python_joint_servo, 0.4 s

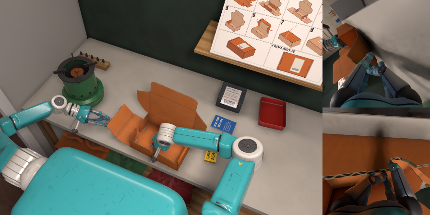R joints 82 30 -87 107 63 -64 54, 416 3 881, 25 24 -94, 66 66 35, 0, tips 0 21 111, 22 0 128, 0 25 130, -11 0 129. L joints 14 69 -30 101 131 -48 -71, 420 283 894, 25 -86 -44, -30 36 -88, 0, tips 0 -20 109, 18 0 131, 0 -25 130, -17 0 131. Torso joints 455. Base. Camera -138 -227 1945, 56 23 -80, 39 -92 1
right.servo_j([1.424, 0.525, -1.513, 1.861, 1.101, -1.117, 0.949])
right.gripper.move(0.000)
right.move_thumb(0.000, 0.021, 0.111)
right.move_index(0.022, 0.000, 0.128)
right.move_middle(0.000, 0.025, 0.130)
right.move_ring(-0.011, 0.000, 0.129)
left.servo_j([0.250, 1.197, -0.524, 1.765, 2.287, -0.830, -1.231])
left.gripper.move(0.000)
left.move_thumb(0.000, -0.020, 0.109)
left.move_index(0.018, 0.000, 0.131)
left.move_middle(0.000, -0.025, 0.130)
left.move_ring(-0.017, 0.000, 0.131)
torso.move(0.455)
base.move(0.000, 0.000, 0.000)

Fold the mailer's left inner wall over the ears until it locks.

right.servo_j([1.409, 0.516, -1.527, 1.848, 1.103, -1.111, 0.942])
right.move_thumb(0.000, 0.022, 0.109)
right.move_index(0.032, 0.000, 0.132)
right.move_middle(0.000, 0.022, 0.130)
right.move_ring(-0.027, 0.000, 0.132)
left.servo_j([0.302, 1.161, -0.604, 1.803, 2.270, -0.741, -1.134])
left.move_thumb(0.000, -0.021, 0.108)
left.move_middle(0.000, -0.023, 0.131)
left.move_ring(-0.018, 0.000, 0.131)
